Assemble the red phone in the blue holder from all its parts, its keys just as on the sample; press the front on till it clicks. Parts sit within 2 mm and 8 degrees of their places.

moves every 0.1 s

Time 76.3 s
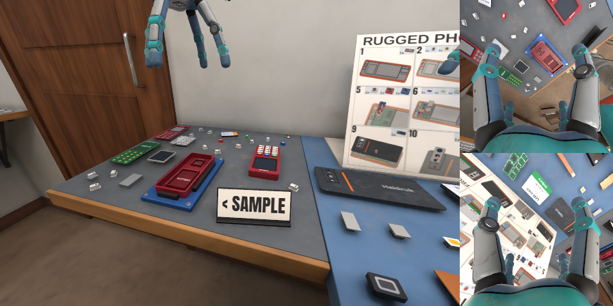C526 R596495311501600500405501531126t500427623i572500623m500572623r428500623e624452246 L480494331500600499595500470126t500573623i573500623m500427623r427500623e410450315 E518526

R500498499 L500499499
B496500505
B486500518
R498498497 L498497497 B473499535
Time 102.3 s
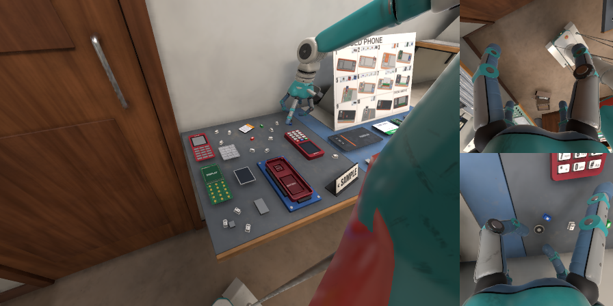C543 R561587396500600499416500554033t500477611i594500610m500523611r406500610e587494341 L396496262501600500571500571126t500573623i573500623m500427623r427500623e379460194 E455543

R497502505501509499500
R499501501500504500500
hold
hold
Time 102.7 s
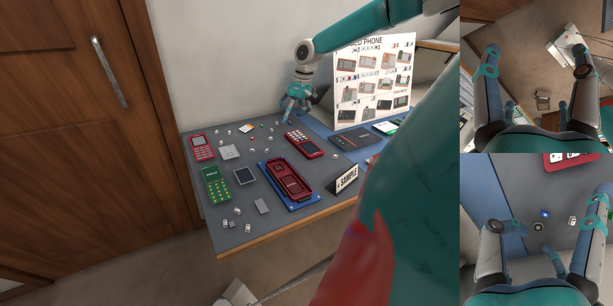C543 R560587397500600499419501559033t500477611i594500610m500523611r406500610e585496341 L396496262501600500571500571126t500573623i573500623m500427623r427500623e379460194 E455543

R500499499t500504500i502500498m500496500r498500498
R500501499t500502499i501500499m500498499r499500499
R500503498t500503500i502500498m500497500r498500498
R500504498t500501499i502500498m500498499r498500498
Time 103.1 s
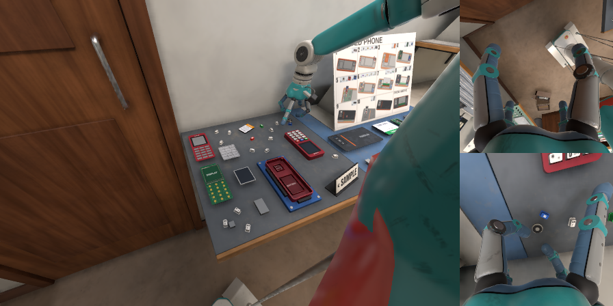C543 R560588396500600499419500558029t500479611i594500611m500521611r406500611e585496341 L396496262501600500571500571126t500573623i573500623m500427623r427500623e379460194 E455543

R499504498t500501500m500498500
R499504498i502500498r498500498
R500504498i503500497
R500505498501499500500i503500498m500499500
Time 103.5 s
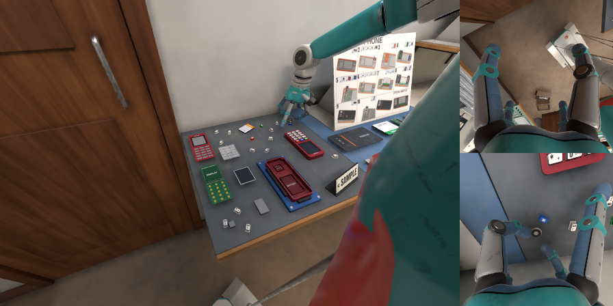C543 R559591396500600500419500558026t500480611i593500611m500519611r407500611e584498341 L396496262501600500571500571126t500573623i573500623m500427623r427500623e379460194 E455543

R500505499t500501500i502500498m500500501
R500503499500500500500i503500497r498500498
R500501499
R500501500
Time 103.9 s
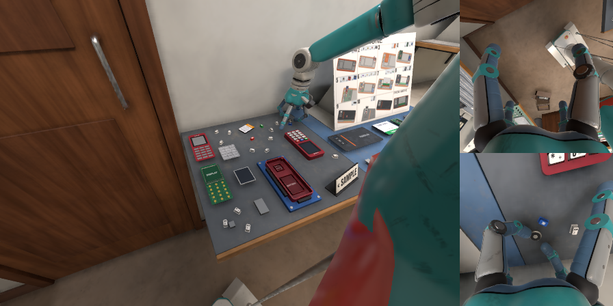C543 R559593395500600500419500558025t500481611i596500609m500519612r408500612e583499341 L396496262501600500571500571126t500573623i573500623m500427623r427500623e379460194 E455543

R501501500r498500498
R501500500m500500499
R501501499r498500498
R500501499r498500498
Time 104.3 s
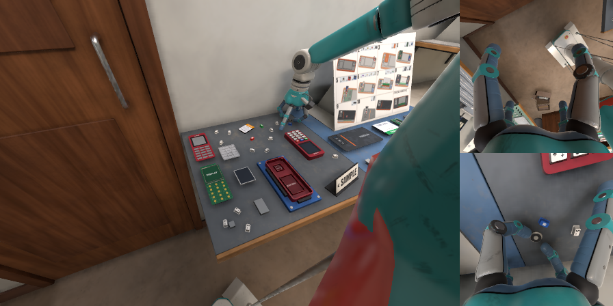C543 R559594396500600500419500558025t500481611i596500608m500519611r409500613e583500341 L396496262501600500571500571126t500573623i573500623m500427623r427500623e379460194 E455543

R500501499
R500501500
R501501500r496500497
R500501499
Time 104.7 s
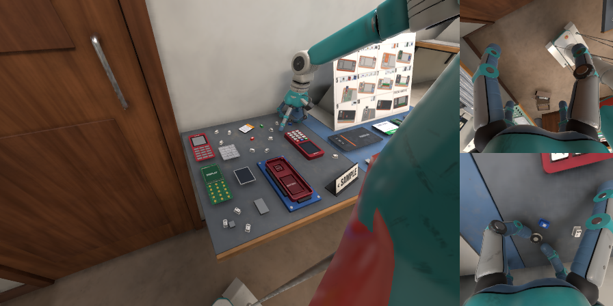C543 R559595396500600500419500558025t500481611i596500608m500519611r409500613e582501341 L396496262501600500571500571126t500573623i573500623m500427623r427500623e379460194 E455543

R501501499r495500496
R501501499
R501501499r497500497
R500502499
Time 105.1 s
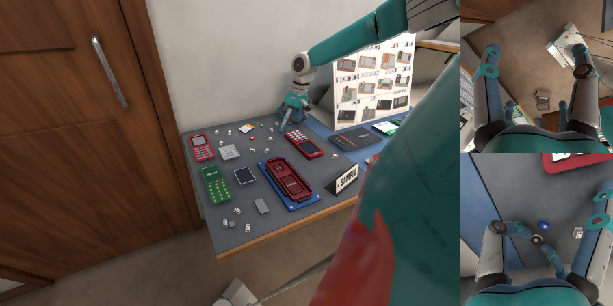C543 R559595396500600500419500558025t500481610i596500608m500519610r405500610e582501340 L396496262501600500571500571126t500573623i573500623m500427623r427500623e379460194 E455543

R500499500m500500501
Rr498500498
Rt500499501r497500497
Rr496500497
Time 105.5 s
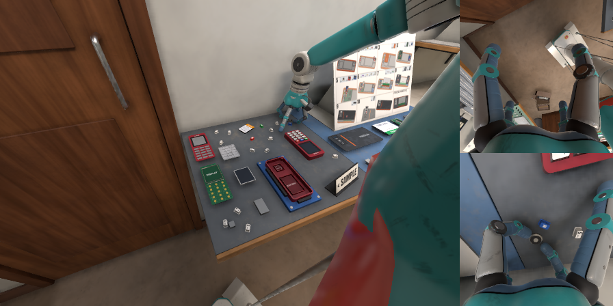C543 R559595396500600500419500558024t500481611i596500608m500519611r405500610e582501340 L396496262501600500571500571126t500573623i573500623m500427623r427500623e379460194 E455543

Rm500501501r498500498
hold
R500499499t500499501
R501497499
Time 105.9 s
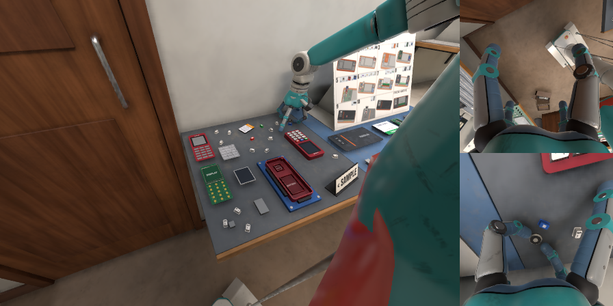C543 R559595396500600500418500558025t500481611i596500608m500519611r404500608e582501340 L396496262501600500571500571126t500573623i573500623m500427623r427500623e379460194 E455543

R501496499
R501496500
Rt500501500
hold
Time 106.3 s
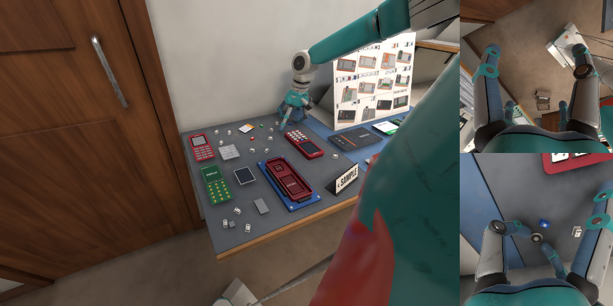C543 R559594396500600500418500558025t500480612i596500608m500519612r404500608e583501340 L396496262501600500571500571126t500573623i573500623m500427623r427500623e379460194 E455543

Rt500506500m500494500
hold
Rt500505499
Rt500505499m500494499
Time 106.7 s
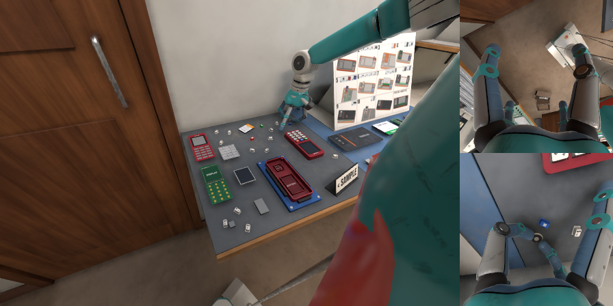C543 R559594396500600500419500558016t500486611i596500608m500515612r404500608e583500341 L396496262501600500571500571126t500573623i573500623m500427623r427500623e379460194 E455543

Rt500500499m500498498
Rt500500499i498500502m500498498r502500502
Ri497500503m500498498r503500503
Rt500501499r504500503
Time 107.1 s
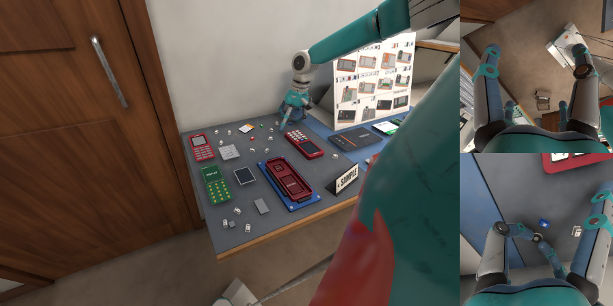C543 R559594396500600500419500558015t500485611i595500609m500514611r405500609e583500340 L396496262501600500571500571126t500573623i573500623m500427623r427500623e379460194 E455543

Ri497500503r503500502
Ri499500501r501500501
Rr501500501
R500498499
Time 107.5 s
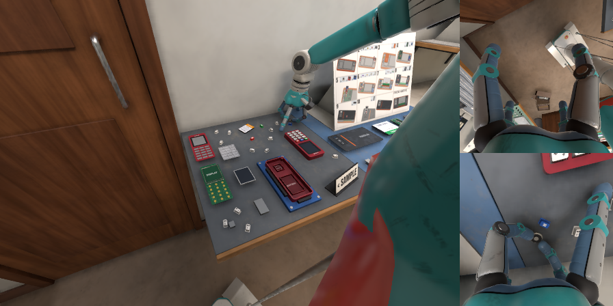C543 R559594396500600500419500558015t500485611i593500611m500514611r407500612e583500340 L396496262501600500571500571126t500573623i573500623m500427623r427500623e379460194 E455543

R500495499
R501489499
R501481499
R499477497
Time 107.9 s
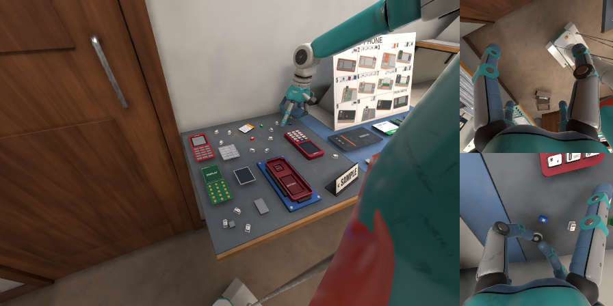C543 R559589395500600500419500558015t500485611i593500611m500514611r408500612e585497341 L396496262501600500571500571126t500573623i573500623m500427623r427500623e379460194 E455543

R495481488
R491489475501501500500
R486495461502501499500
R481497450503501499500
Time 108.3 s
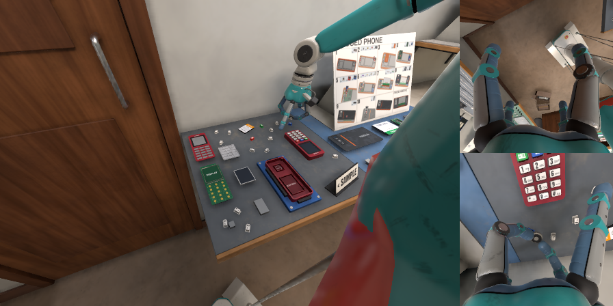C543 R554585382502600503419500559015t500485611i593500611m500514611r408500612e592489339 L396496262501600500571500571126t500573623i573500623m500427623r427500623e379460194 E455543

R479498444503502499500
R478499441503502499500
R478499441503502500500
R478499440502502500500
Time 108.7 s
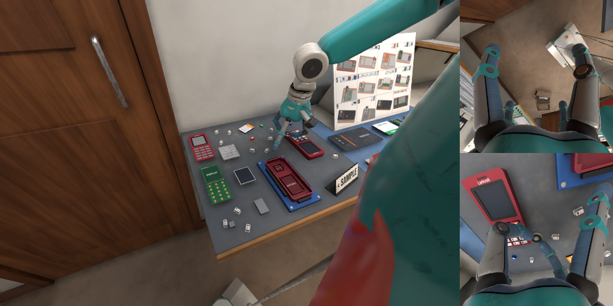C543 R544585357503600508421497561015t500485611i593500611m500514611r408500612e597486337 L396496262501600500571500571126t500573623i573500623m500427623r427500623e379460194 E455543

R477498441502502499500
R478499443503502499500
R481499451503502499500e491521500
R486499462
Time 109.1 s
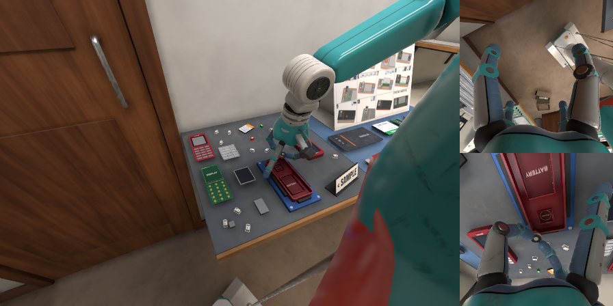C543 R535585334504599512422496563015t500486611i593500611m500514611r408500612e595494337 L396496262501600500571500571126t500573623i573500623m500427623r427500623e379460194 E455543

R491500476501501500500m500498499
R496502487
R499502495
hold
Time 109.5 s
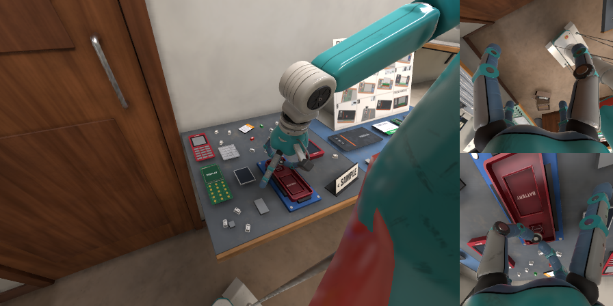C543 R533586329504599513423495563015t500486611i593500611m500513611r408500612e593499336 L396496262501600500571500571126t500573623i573500623m500427623r427500623e379460194 E455543

hold
hold
R500504500
R501509500
R501509499
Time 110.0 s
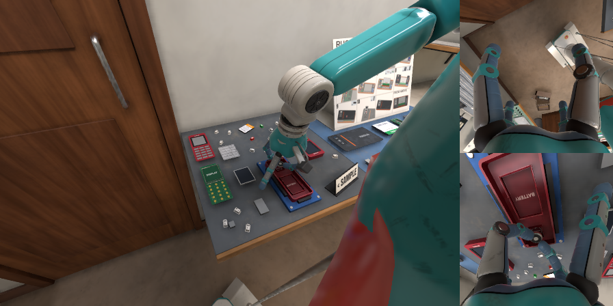C543 R533588330504599513423495563015t500486611i593500611m500513611r408500612e592500336 L396496262501600500571500571126t500573623i573500623m500427623r427500623e379460194 E455543

R501506499
R500503499
R499500498
R500500499499500502500
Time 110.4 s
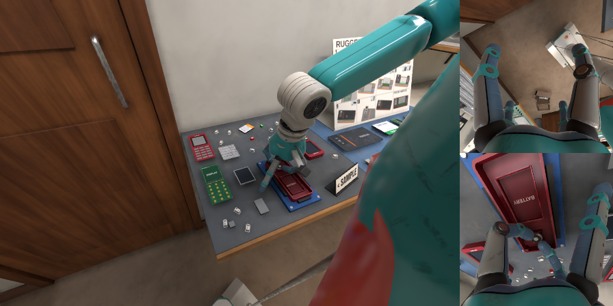C543 R533590329504599513423495563015t500486611i593500611m500514611r408500612e592502336 L396496262501600500571500571126t500573623i573500623m500427623r427500623e379460194 E455543

R501500500498499504500
R502500500499500504500m500499500
R501500500500500502500t500499501m500501500
Rt500497501m500502500
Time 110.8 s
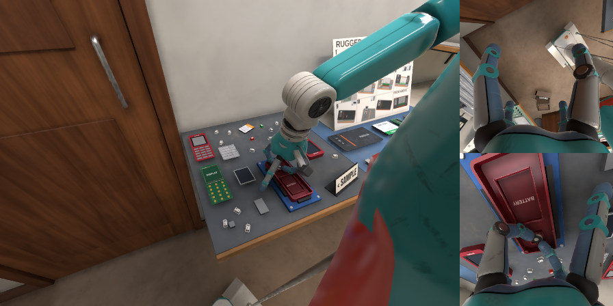C543 R533590329500599511423493563015t500486610i593500611m500514612r408500612e594500335 L396496262501600500571500571126t500573623i573500623m500427623r427500623e379460194 E455543

Rt500497500
Rt500498500m500502500r499500499
Ri502500498m500502500r497500498
Rr496500497
Ri502500498
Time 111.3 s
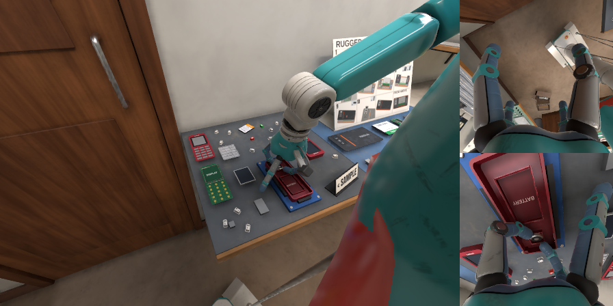C543 R533591329500599511422493563020t500483611i593500611m500517611r406500610e594500335 L396496262501600500571500571126t500573623i573500623m500427623r427500623e379460194 E455543

Ri503500497r498500498
hold
hold
R499498498r498500498
R498497498r497500497
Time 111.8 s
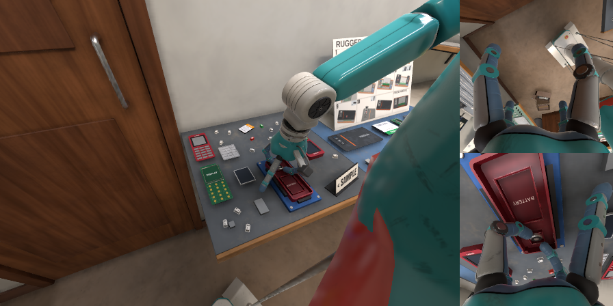C543 R533591329500599511422493563021t500483611i593500611m500517611r406500611e594501335 L396496262501600500571500571126t500573623i573500623m500427623r427500623e379460194 E455543

R497498498
R496499498
R497499500
R499499501
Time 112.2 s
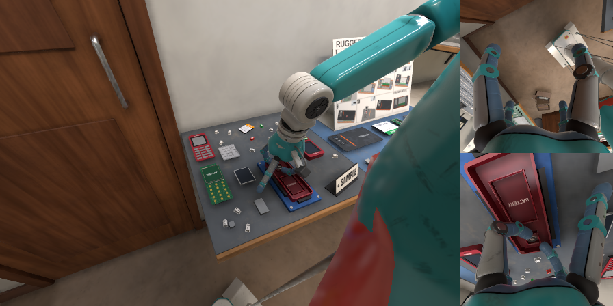C543 R531590329500599511422493563021t500483611i593500611m500517611r406500611e593501335 L396496262501600500571500571126t500573623i573500623m500427623r427500623e379460194 E455543

R500499501
R499499501
R499499501
R500498501
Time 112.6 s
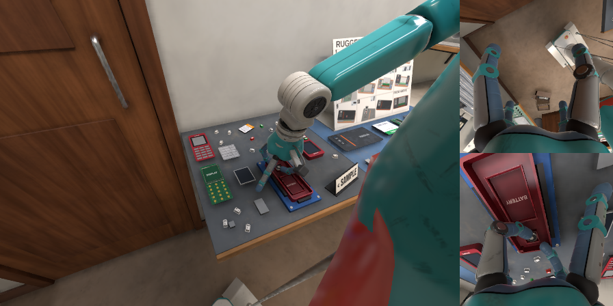C543 R531590329500599511422493563021t500483611i593500611m500517611r406500611e592502335 L396496262501600500571500571126t500573623i573500623m500427623r427500623e379460194 E455543

hold
hold
R501497499
R502495499499500500500
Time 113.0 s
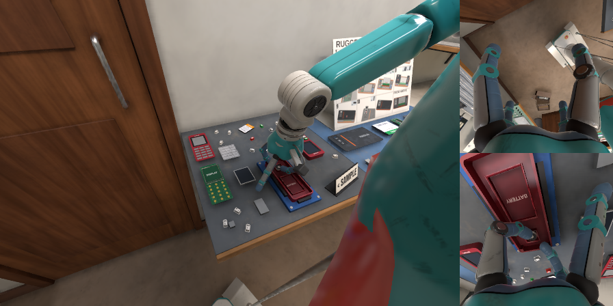C543 R531590329500599511422493563021t500483611i593500611m500517611r406500611e592501335 L396496262501600500571500571126t500573623i573500623m500427623r427500623e379460194 E455543

R503490500494500499500
R504487501490500499500
R503490502493500500500
R501495501497500500500
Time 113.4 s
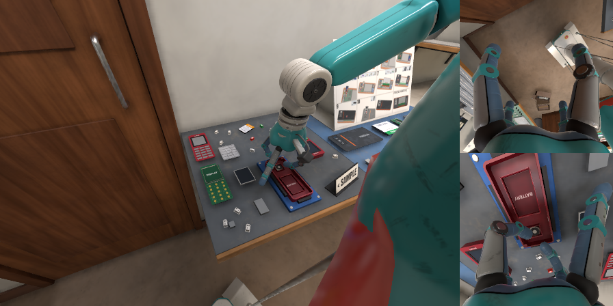C543 R532586330501600501422500563021t500483611i593500611m500517611r406500611e594496337 L396496262501600500571500571126t500573623i573500623m500427623r427500623e379460194 E455543

hold
hold
R503495499500501499500
R508490498499502499500
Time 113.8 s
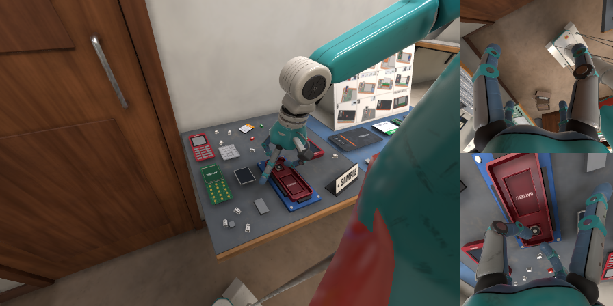C543 R533585329501600500423501564021t500483611i593500611m500517611r406500611e594495337 L396496262501600500571500571126t500573623i573500623m500427623r427500623e379460194 E455543

R518483496497504497500
R530480494495506494500t500498500m500502500
R540485492493509492500
R546492491492511492500
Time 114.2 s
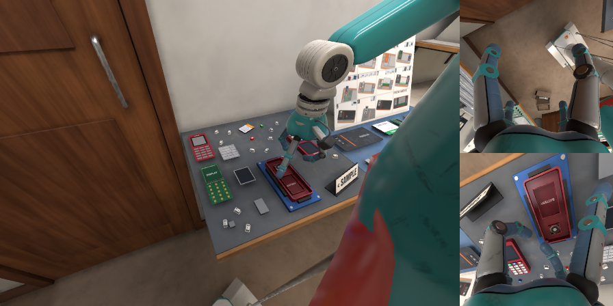C543 R545578327509599493430512570023t500482611i593500611m500518611r406500611e600485336 L396496262501600500571500571126t500573623i573500623m500427623r427500623e379460194 E455543

R549496491491511492500
R549498490490511492500
R543499492491510493500
R535500493493508494500
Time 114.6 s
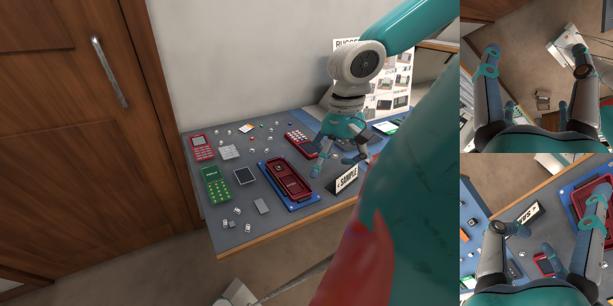C543 R565577323517596477444529578025t500481611i593500611m500519611r406500611e606474332 L396496262501600500571500571126t500573623i573500623m500427623r427500623e379460194 E455543

R522501496495505496500
R511502498
R505502499
hold
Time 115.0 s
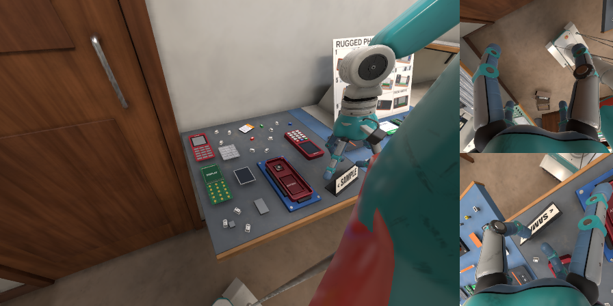C543 R572578321520594472449534579025t500481611i593500611m500519611r406500611e607472331 L396496262501600500571500571126t500573623i573500623m500427623r427500623e379460194 E455543

hold
hold
R500505498
R501511496
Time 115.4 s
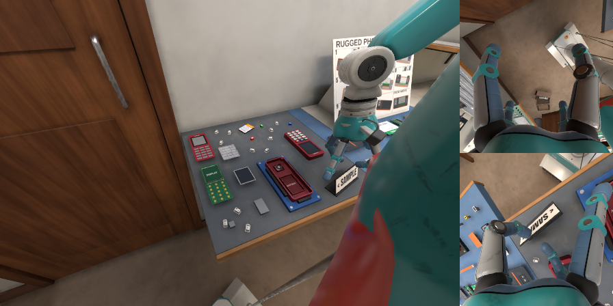C543 R572580321520594472449534579025t500481611i593500611m500519611r406500611e607473331 L396496262501600500571500571126t500573623i573500623m500427623r427500623e379460194 E455543

R502513495
R503512496
R503510496
R502507496
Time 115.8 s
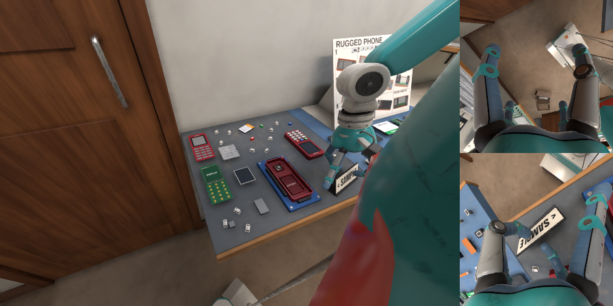C543 R573585319520594472449534579025t500481611i593500611m500519611r406500611e607478331 L396496262501600500571500571126t500573623i573500623m500427623r427500623e379460194 E455543

R501503498
hold
hold
Rt500505500m500495500r498500498
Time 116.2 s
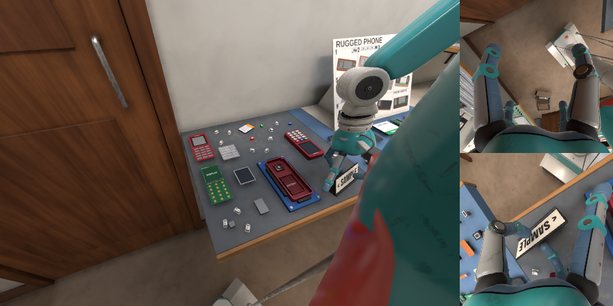C543 R573586319520594472449534579025t500481611i593500611m500519611r406500611e607479331 L396496262501600500571500571126t500573623i573500623m500427623r427500623e379460194 E455543

hold
Rt500505500m500495500
Rt500504500m500494499
Rt500504500m500494499r497500497
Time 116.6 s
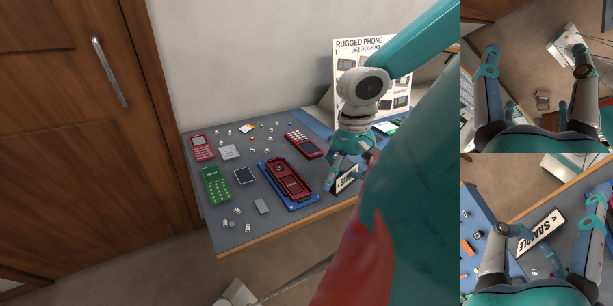C543 R573586319520594472449534579014t500487611i593500611m500514611r407500611e607479331 L396496262501600500571500571126t500573623i573500623m500427623r427500623e379460194 E455543

Rt500504500m500495500
Rt500504500m500495500
Rt500505500m500495500
Rt500505500m500495500
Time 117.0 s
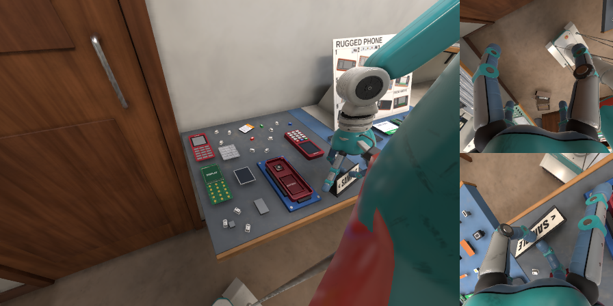C543 R573586319520594472449534579003t500492611i593500611m500508611r407500611e607479331 L396496262501600500571500571126t500573623i573500623m500427623r427500623e379460194 E455543

Rt500505500m500495500
Rt500501499m500498498r497500497
Rt500502497i501500499m500495495r499500499
Ri499500501r501500501
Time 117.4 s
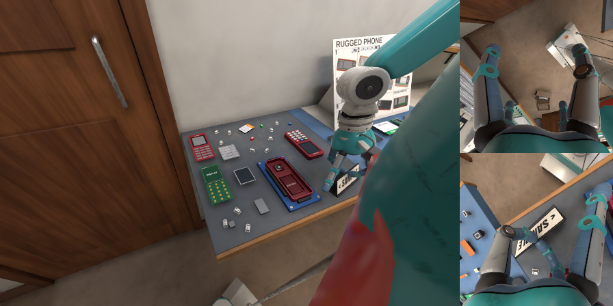C543 R573586319520594472449534579000t500493611i593500611m500507612r408500612e607479331 L396496262501600500571500571126t500573623i573500623m500427623r427500623e379460194 E455543

Rt500504497i497500502m500494496r502500501
Rt500504498r502500501
hold
R500497500i496500503r505500503
